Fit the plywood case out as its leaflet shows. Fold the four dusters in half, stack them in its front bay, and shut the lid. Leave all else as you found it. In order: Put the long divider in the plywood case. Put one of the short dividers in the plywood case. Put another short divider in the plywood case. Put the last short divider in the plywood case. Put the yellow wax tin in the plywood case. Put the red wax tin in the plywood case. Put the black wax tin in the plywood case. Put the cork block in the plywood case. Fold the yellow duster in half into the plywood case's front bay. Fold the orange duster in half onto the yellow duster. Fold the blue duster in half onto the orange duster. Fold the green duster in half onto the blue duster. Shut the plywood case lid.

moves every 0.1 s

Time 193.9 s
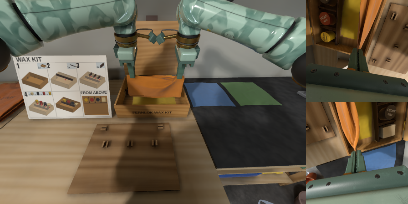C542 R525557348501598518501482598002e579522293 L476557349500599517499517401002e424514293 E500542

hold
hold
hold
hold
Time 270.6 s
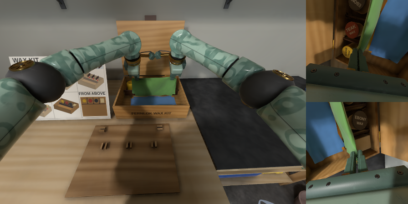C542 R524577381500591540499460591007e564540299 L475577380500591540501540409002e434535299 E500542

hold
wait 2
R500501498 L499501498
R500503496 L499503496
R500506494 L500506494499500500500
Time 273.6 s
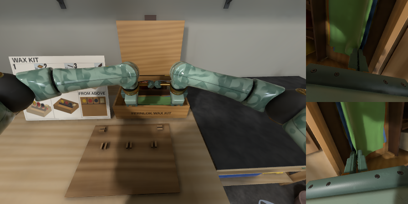C542 R523599350501595530500470595007e584550294 L475598350500596530500530404002e414540296 E500542

hold
hold
hold
R500499499500499500510 L500499499500500500515
hold
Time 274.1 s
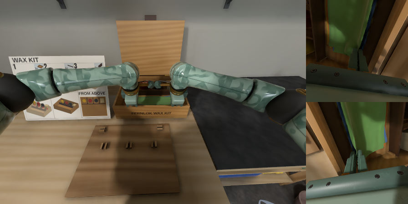C542 R523599350501596530499470596017e585550294 L475598349500596529500529404004e414540296 E500542

hold
hold
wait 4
R500497499 L500498499
R500495498 L500495498
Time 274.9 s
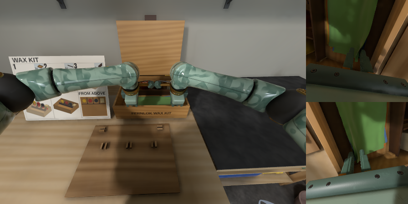C542 R523599350500596530499470596017e585550294 L475598349500596529500529404017e414539296 E500542

R500491497 L500490497
R500487496 L500486496
R500481494 L499482495501499499500
R500477493500500500506 L499478493500499499506
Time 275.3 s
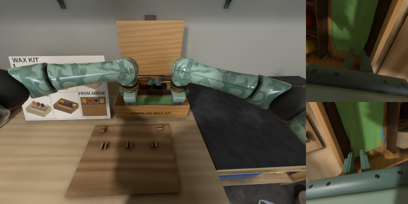C542 R523593348500595530499470595017e586546294 L475593348501595530501530405017e412536296 E500542

R500474492496500500500 L500474492496500500500
R500473492493500500506 L500472493493500500506
R500472495494500500500 L500472495494500500500
R500471497498500500500 L500472496
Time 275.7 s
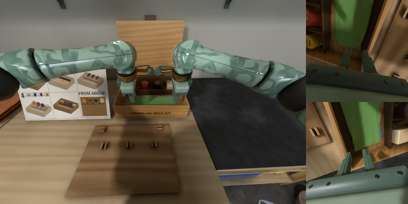C542 R523582345500597523499477597029e585538294 L475581345501597523501523403029e413529295 E500542

R500472499504500500500 L500472499504500501500
R500474500509500500504 L500474501509500500504
R501479501510501500500 L500479502510500500500
R500483501508501500500 L500483502508500500500
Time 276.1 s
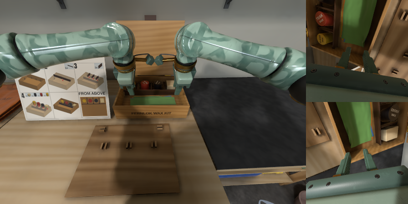C542 R524571345500594533500467594033e586532293 L475570345501595532501532405033e412523293 E500542

R500489501505500500500 L500488501505500500500
R500493501503500500500 L500493500503500500500
hold
hold
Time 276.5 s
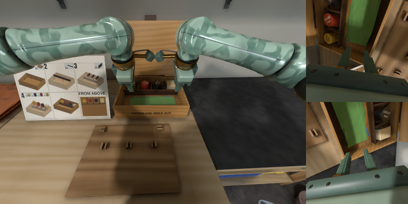C542 R524567346500593538500462593033e587531293 L475567346501593537501537407033e411522292 E500542

hold
R501499501501500502500 L501499499501500500500
R501497504501501504504 L502499498502500500500
R502496508502503506500 L504500496504501500500
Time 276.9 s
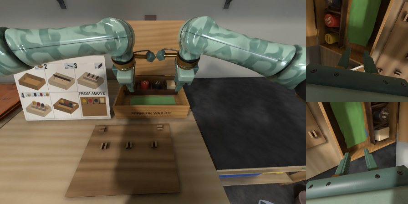C542 R524567347497592539503461592037e588532292 L475567345501592539501539408033e411522292 E500542

R503494513503505509504 L505500495505501499500
R503493516504506512500 L506500494506501500500
R504492518504507514503 L507500494507501500503
R505492519504507515500 L507500493508502500500
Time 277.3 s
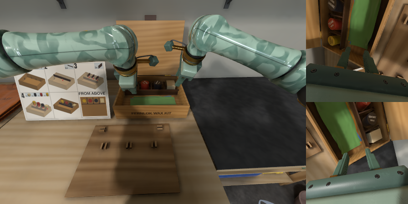C542 R526564355484588544519459589043e591535291 L478567343502588548499548412036e410522292 E500542

R504492519505506515504 L507500493508502499500
R504491519505507515500 L507500493507501499500e500497499
R505491520504507514504 L507500493507501500500e500496499
R504491519504506514500 L508499492507502500500
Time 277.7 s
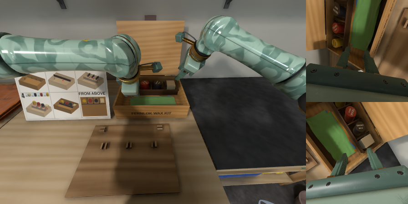C542 R527560364470580552537459584051e595540290 L481567340503581558498558419036e409521292 E500542

R504491519505507515503 L508500492507502499500
R505491519505507515500 L507500493507501499500
R505491519505507514504 L507500493508501500500
R505490519505507514500 L508499493508501500500
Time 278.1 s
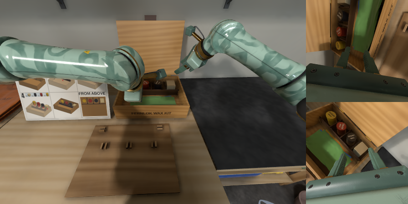C542 R530557372460569561554464576058e597545289 L484568337505574567497567426036e410521292 E500542

R505490519505507515503 L508499492507502499500
R506490519505506515500 L507499492507502499500
R506490519504506514504 L507500493508501500500
R506490520504507514500 L508500493508501500500
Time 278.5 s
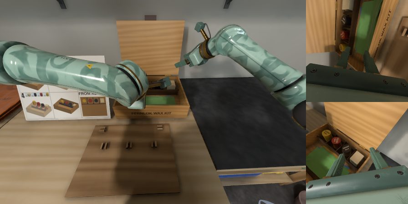C542 R532553381453555569568473568065e598549288 L488568334507566575496575434036e413521293 E500542

R505490520505507515504 L508499493507502500503
R505491519505507515500 L507499493507502499500
R506489519505507515503 L507500492507501499500
R507490519505507514500 L507500492508501500500
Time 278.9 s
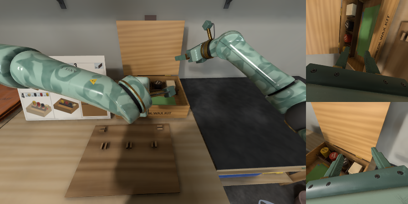C542 R535549390450539577579485559072e596554288 L491568331509557582495582443039e416521294 E500542

R507490519505507514504 L507499492508501500500
R507490519504507515500 L507499492507501500500
R506489518504507515500 L508499493507502499500
R506491516504506513500 L507499493507502499500
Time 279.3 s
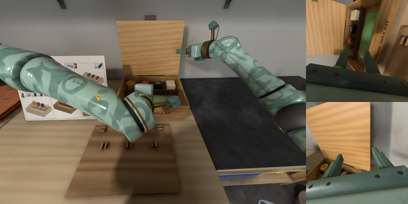C542 R538545399451523584587500550076e593557289 L494567328512547587494588453039e420521295 E500542

R505492514504505511503 L505499493506501500500
R505494510503504507500 L504499495504500500500
R503496506502503504500 L503499497502500500500
hold
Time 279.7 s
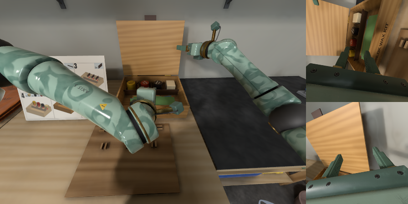C542 R539543403454515587589507546079e590558290 L496567327512543590494590458039e424521296 E500542

R500499500500500501500
hold
hold
R498499502
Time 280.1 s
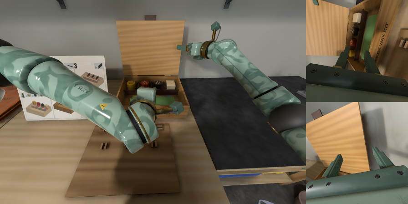C542 R539543403454515587589508546079e590558290 L496567327512543590494590458039e424521296 E500542

R496500506
R493501512
R490502517500501500500
R489502520
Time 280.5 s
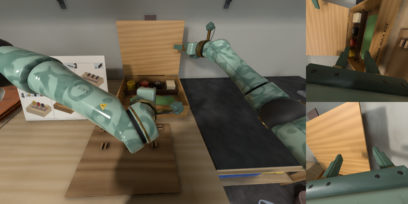C542 R536544409454515587589508545079e584556293 L496567327512543590494590458039e424521296 E500542

R489503521
R490501521
R491501520
R493500515500501500500
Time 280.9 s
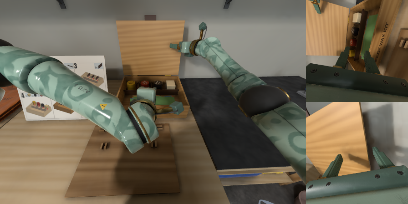C542 R532545418454515587589508546079e568549298 L496567327512543590494590458039e424521296 E500542

R494501508
R497501503
hold
hold
hold
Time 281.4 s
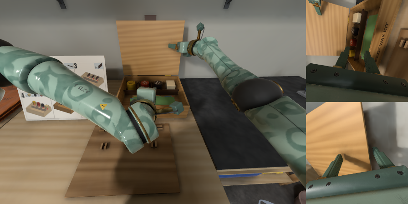C542 R531546419454515588589508545079e561545299 L496567327512543590494590458039e424521296 E500542

R499499499500500500492
hold
R499499497501499500495
R499499496502498500500
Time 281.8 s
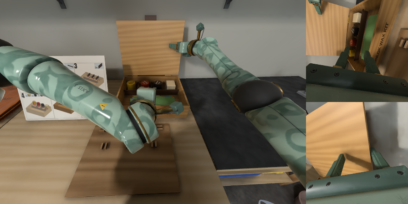C542 R530546419454515587589507546067e562546299 L496567327512543590494590458039e424521296 E500542

R501499496503498500497
R502498495503497500500
R502498494503497499496
R502498494504497499500
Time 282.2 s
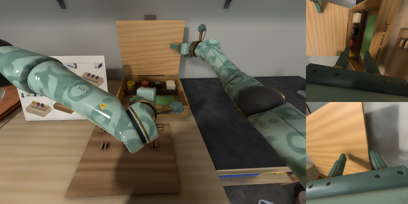C542 R531545417450511586587505550060e566550298 L496567327512543590494590458039e424521296 E500542

R501498494504497500497
R501498494503497500500
R500499494503497499500
R500499494503497499500
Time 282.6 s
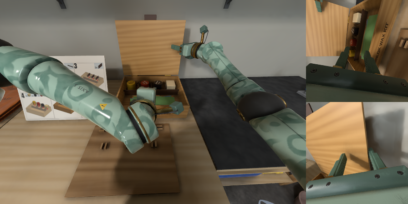C542 R531545415446507584584501554057e569554297 L496567327512543590494590458039e424521296 E500542

R500499494503497500496
R501499494504498499500
R500498494504498499500
R500498494503497499500
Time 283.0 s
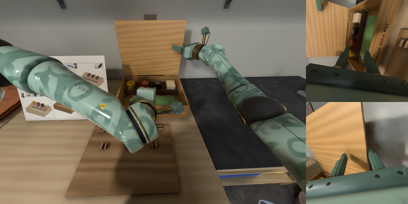C542 R532545413443504582582498557054e571557296 L496567327512543590494590458039e424521296 E500542

R500499494503497499496
R501499494504497499500
R500499495503497499500
R501499495503497499500
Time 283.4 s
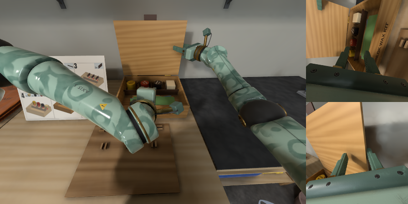C542 R532545411440501580580494560050e573560296 L496567327512543590494590458039e424521296 E500542

R501499494503497499497
R501500494503497499500
R500500494504497499500
R500500494504498499500
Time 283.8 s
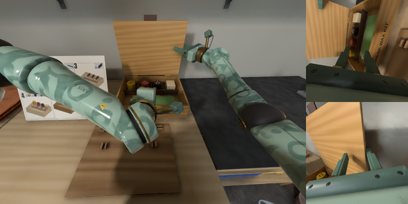C542 R532545408436497577577489563047e573562295 L496567327512543590494590458039e424521296 E500542

R501499494503498498497
R501499494503497498500
R500500494503497499500
hold
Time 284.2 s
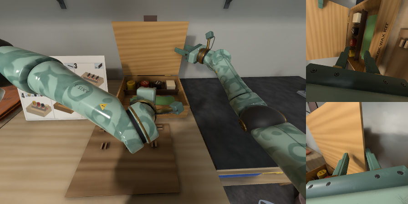C542 R532546406433496574574485566044e574564294 L496567327512543590494590458039e424521296 E500542

R500499498501499500500
R500498498
hold
R500500499
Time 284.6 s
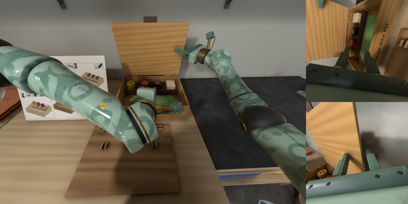C542 R533545406433495574574485566044e575564294 L496567327512543590494590458039e424521296 E500542

hold
hold
R500500498501499499500
R500500495503498498496
R501501492504496498500
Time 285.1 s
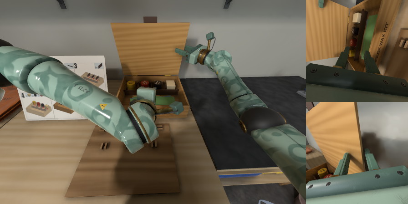C542 R533546404431495572572481567040e575565294 L496567327512543590494590458039e424521296 E500542

R501501489506495498497
R501503487507495497500
R501503487507495496500
R501503488507495496500
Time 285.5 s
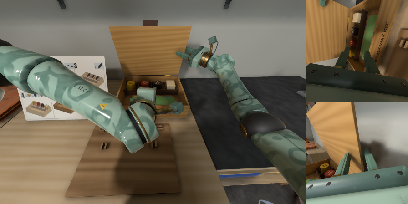C542 R533547399425491566565471570037e576569292 L496567327512543590494590458039e424521296 E500542

R501503489507495495496
R501504489507495495500
R501503489507495495500
R500503489507495495500
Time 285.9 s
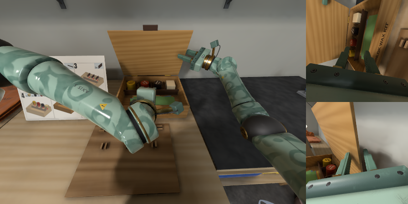C542 R533549395420491559557459571033e577571291 L496567327512543590494590458039e424521296 E500542

R500504488507495495497
R501505488507495495500
R501505488507495495500
R501506489507495495500
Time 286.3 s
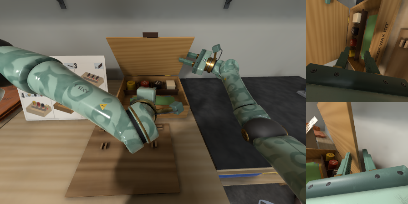C542 R533551389415491552548447570030e579572290 L496567327512543590494590458039e424521296 E500542

R500506489507496494497
R500507489507496494500
R501508489507496494500e506502496
R501507489507496494500
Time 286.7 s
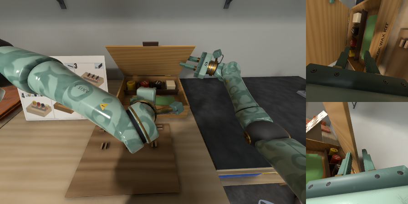C542 R534555385411494545538436566027e581574289 L496567327512543590494590458039e424521296 E500542

R500507489507496494497
R500508490507496495500
R501509490507497494500
R501509490507498494500
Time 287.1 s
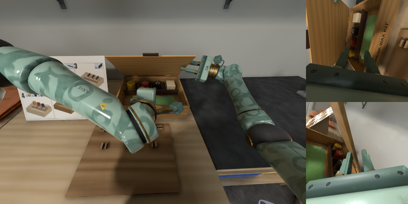C542 R534559380408497540529426561025e582576287 L496567327512543590494590458039e424521296 E500542

R500510490507498494500
R500510491507498494500
R500510491508498494497
R501511491508498494500
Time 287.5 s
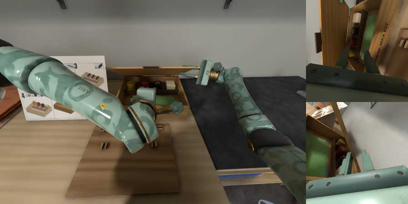C542 R534564376407501537520417553022e583579285 L496567327512543590494590458039e424521296 E500542

R501511492508499494500
R501510493507499494500
R500511493507499494500
R501512493507499495500
